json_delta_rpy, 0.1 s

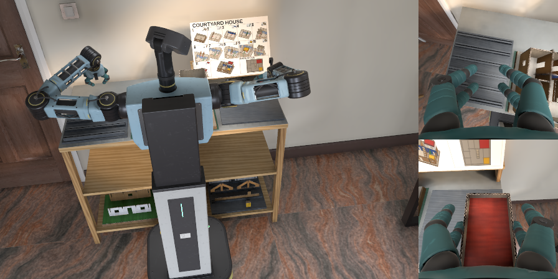R 426 -494 167, 71 -4 -70, -5 -100 1, 112, tips 19 -64 131, 19 64 131, -19 53 134, -19 -53 134. L 450 338 261, 52 9 -85, 18 -98 0, 35, tips 19 26 131, 19 -26 131, -19 -26 131, -19 26 131. Base. Camera -1292 -37 1307, 76 -6 -65, -12 -99 -4

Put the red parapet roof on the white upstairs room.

{"right": {"position": {"x": 2.0, "y": 6.2, "z": 19.2}, "rotation": {"roll": -0.1, "pitch": 0.1, "yaw": 1.8}}}
